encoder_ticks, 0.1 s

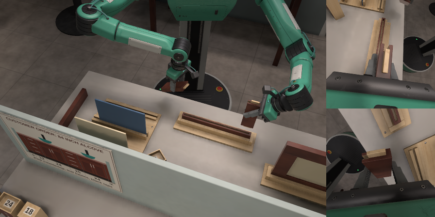R joints 96 34 -103 112 -88 83 25, 504 -117 143, -4 -5 -100, 79 -61 0, 49. L joints 63 25 -41 65 -84 102 -75, 692 152 192, -25 -65 -72, -94 35 0, 19. Torso joints 652. Base. Camera 1449 -151 1177, -62 -2 -79, -1 100 -1
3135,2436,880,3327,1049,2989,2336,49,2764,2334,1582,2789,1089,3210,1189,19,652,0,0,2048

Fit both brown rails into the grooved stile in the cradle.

3136,2454,897,3342,1026,2955,2421,39,2765,2334,1582,2789,1089,3210,1189,0,652,0,0,2048
